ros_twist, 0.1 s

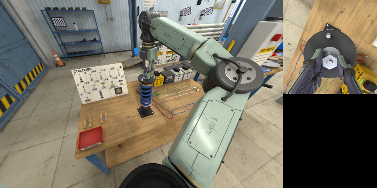R 721 139 349, 0 0 -100, 42 91 0, 25. Base. Head 17 41. Camera 237 25 623, 72 22 -66, 30 -96 0

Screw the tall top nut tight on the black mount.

twist: {linear: {x: 0.000, y: 0.000, z: 0.000}, angular: {x: 0.00, y: 0.00, z: -2.21}}
gripper: {position: 0.014}
cmd_vel: {linear: {x: 0.000, y: 0.000}, angular: {z: 0.00}}
head: {pan: 0.00, tilt: 0.00}
